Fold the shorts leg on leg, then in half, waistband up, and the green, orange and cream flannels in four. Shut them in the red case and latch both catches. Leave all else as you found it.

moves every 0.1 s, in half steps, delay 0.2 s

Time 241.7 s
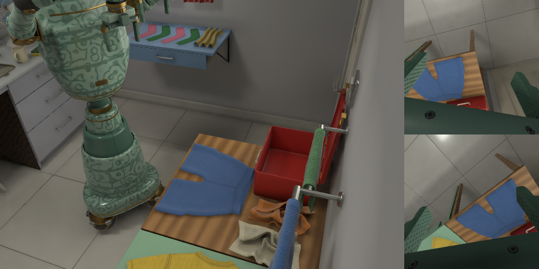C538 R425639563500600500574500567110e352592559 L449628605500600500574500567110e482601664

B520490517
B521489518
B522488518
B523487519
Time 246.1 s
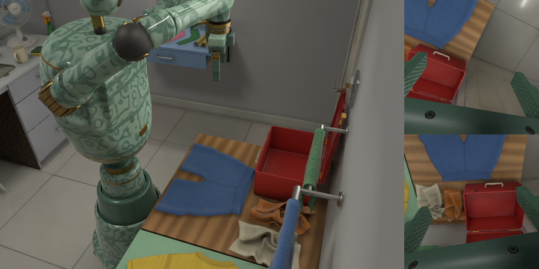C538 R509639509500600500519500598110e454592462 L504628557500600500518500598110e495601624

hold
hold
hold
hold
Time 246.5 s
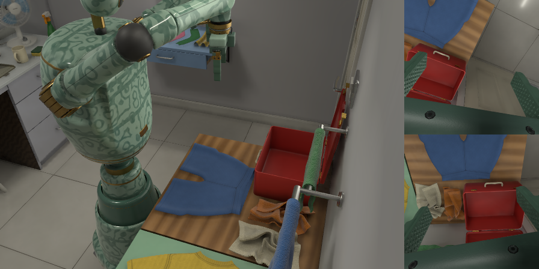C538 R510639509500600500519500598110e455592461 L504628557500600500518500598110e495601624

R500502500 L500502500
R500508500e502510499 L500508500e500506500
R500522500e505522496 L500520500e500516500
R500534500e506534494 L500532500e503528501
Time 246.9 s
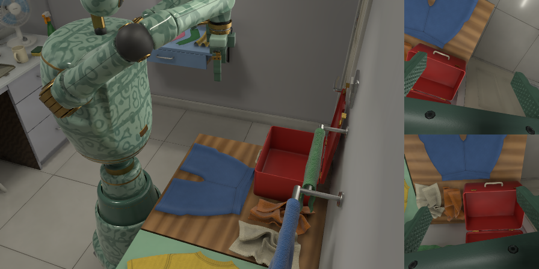C538 R510640509500600500519500598110e455592461 L504628557500600500518500598110e495601624

R502542499e508540491 L502542499e507538502
R499550498e511544488 L502550499e509544503
R499548498501500502500e511542488 L500548500e509544501
R500538500e508538493 L497538499501500502500e508540499
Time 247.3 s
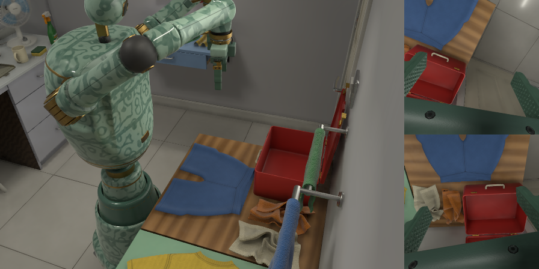C538 R510649509500600500519500598110e457599460 L505637557500600500518500598110e496607624

R500534500e508536493 L497536499e508538499
R498538501e510538491 L498538501e509540501
R498538501e508536491 L500536500e509538501
R500534500e508536493 L500534500e508536499
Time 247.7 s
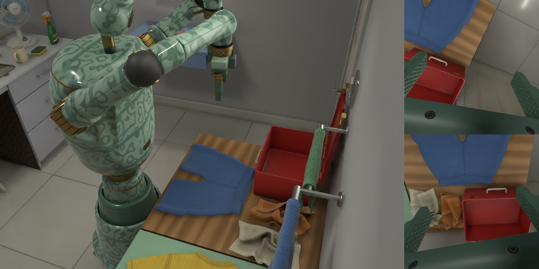C538 R510658508499600500519500598110e459608458 L505646557499600500518500598110e498616624

R500536500e510538491 L498536501e508540499
R498538501e510538491 L498538501e511542501
R498538501e510538491 L500538500e511540501
R497536499e510538491 L497536499e510540499
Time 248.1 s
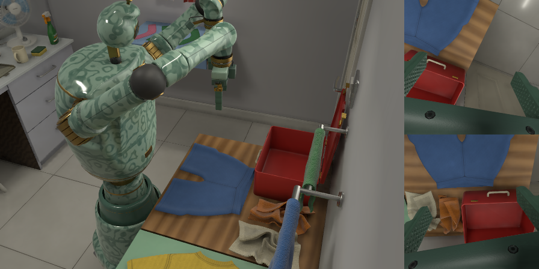C538 R510667509499600500519500598110e461617456 L505655557500600500518500598110e500625624

R497538499e511540490 L497538499e512544498
R498540501e511542490 L498540501e513546500
R498540501e511540490 L498540501e513546500
R496532501e510536491 L496532501e512542498
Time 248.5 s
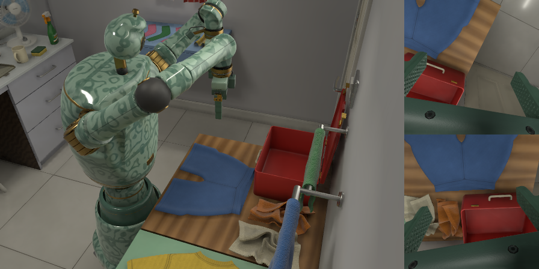C538 R510676508499600500519500598110e463626453 L505664557499600500518500598110e502634624

R496520501499500498500e506528494 L496520501e508532497
R496508501e503516497 L494510502499500498500e504516499
R496500501
L496498501
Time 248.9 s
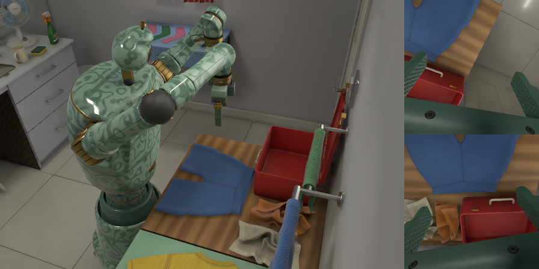C538 R510682509500600500519500598110e465634452 L504670557500600500518500598110e505643624

hold
hold
hold
B495500500
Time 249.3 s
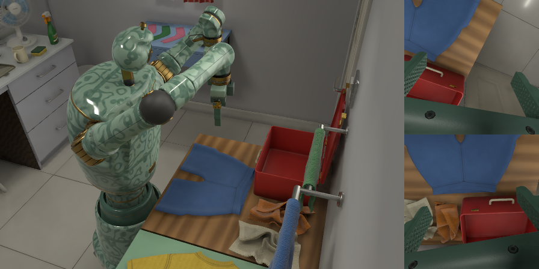C538 R510682509500600500519500598110e465634451 L504670557500600500518500598110e505644624

B482500500
B468500501
B462500501
B468500501
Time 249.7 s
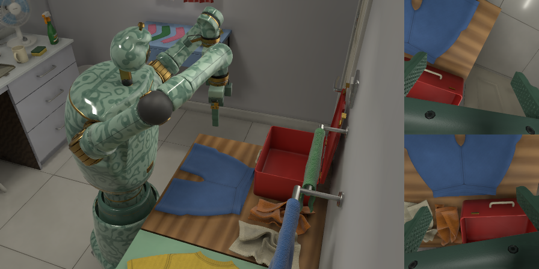C538 R506682510500600500519500598110e462634453 L500670559500600500518500598110e501644625

B482500500
hold
hold
hold
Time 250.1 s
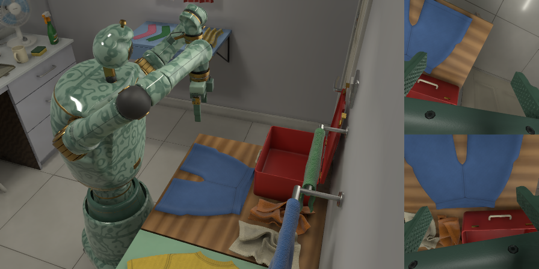C538 R493682515501600500518500598110e450634457 L487670563501600499518500598110e489644630

hold
hold
hold
R498504501500502500497 L508502497499502498497
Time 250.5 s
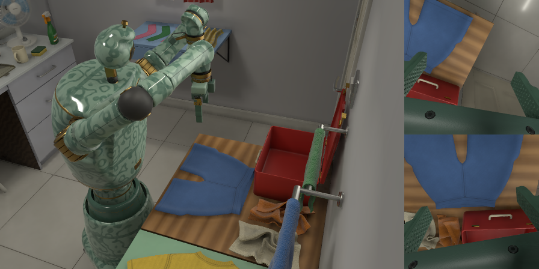C538 R494682515500600500518500598110e450634457 L488670563500600500518500598110e489644630

R492506503500504500494 L513506496499504496494
R487512504499504498500 L524512490499504496500
R485518507499506498500 L537518486499506496500
R482526508500506500500 L547524482499508496500
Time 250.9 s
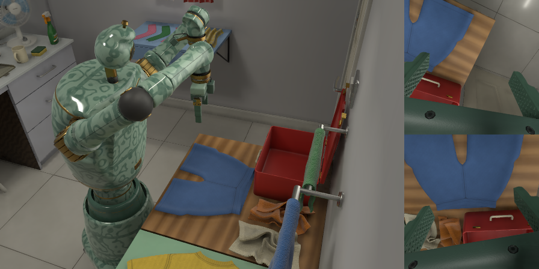C538 R493683515500600500520500598104e450634457 L491671562502600499520501598104e489644630

R476530510500506500495 L553528481500506494495
R474534511499508498500 L560532478500506494500
R474536511499508498497 L562536477498508494497
R474538511500508500500 L564538477498508494500
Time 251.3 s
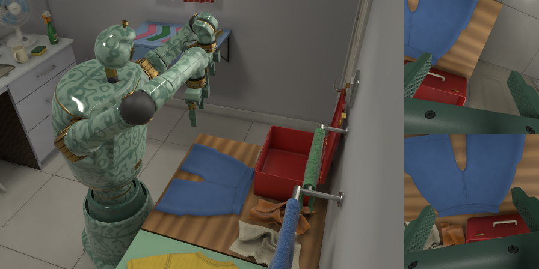C538 R489689517502600500525500597099e451636455 L502677558505600499525500597099e492646627

R474540511500508500497 L564538477497508492497
R478540509499508498500 L560540478497508492500
R480538511499506498497 L553540481497508492497
R482538510500506500500 L545540483498508494500
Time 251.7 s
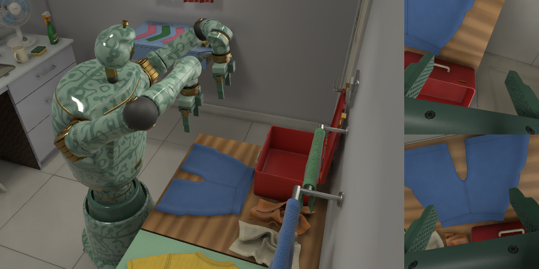C538 R484698519502600499531500595093e453640453 L516685553509600497531500595093e496650623

R486536509500506500497 L537538486498506494497
R492534509499504498500 L529538486498504494500
R496536512499502498497 L523540486498502494497
R500538519 L517546482498500494500
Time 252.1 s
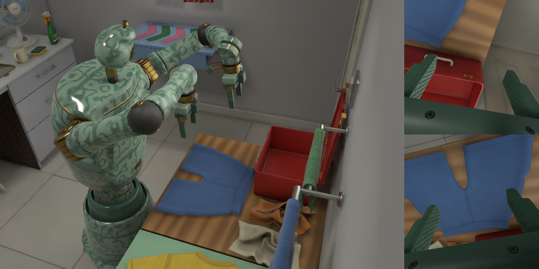C538 R481707521503600499536500593087e456643454 L526694549512599495536500593087e500655620

R502542525500500500497 L516550478498500494497
R504544532 L515554474498500494500
R508544537500500500497 L511558471496500495497
R509544539 L508560468496500495500
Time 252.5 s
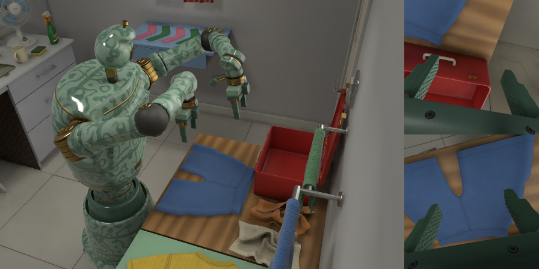C538 R481716526504600498536500593081e459648457 L531705544516598494536500593081e503660618

R509546541501500497497 L508560466498500494497
R511546545 L508560466498500494500
R513546546500500500497 L505560465498500494497
R514544548 L505560465496500495500
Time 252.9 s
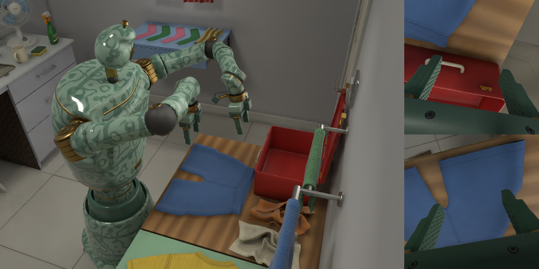C538 R483726535504600498536500593075e464654466 L533719537520598493536500593075e506667613

R511540547501500497497 L503558465496500495497
R512538544 L501554466498500494500
R514536544501500497497 L502550468498500494497
R511534541 L501546472
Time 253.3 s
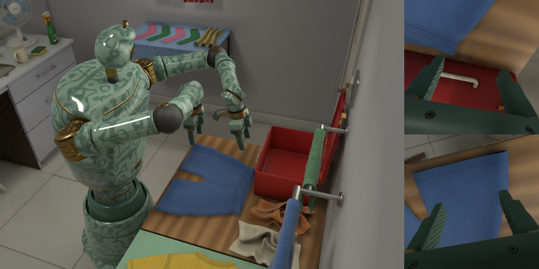C538 R486736546504600498536500593069e467661477 L535732529524597491536500593069e509674606

R510528537500498500497 L498540475499502496497
R507524529e501530529 L499532477498502494500
R506520523499500498497e506560513 L498526482497500497497
R506512517501500497500e508574504 L498518488497500497500
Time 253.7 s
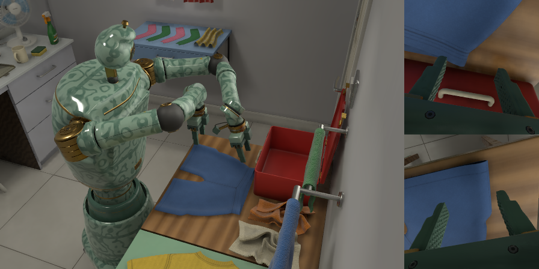C538 R489743554504600498536501593063e468667487 L535742523526596490536500593063e510680600

R504508511e504566499 L499512492499500496500
Re501538497
hold
R498500501
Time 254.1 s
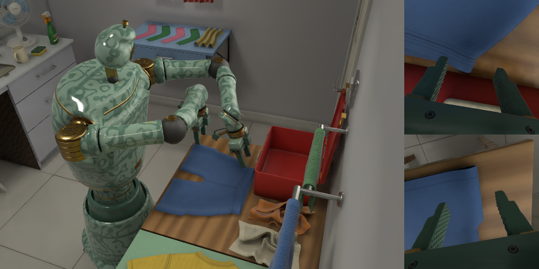C538 R490746558505600498536500593060e469681489 L535746520529595489536500593060e510683598

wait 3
R498498501
L498498501
R498498501
hold
hold
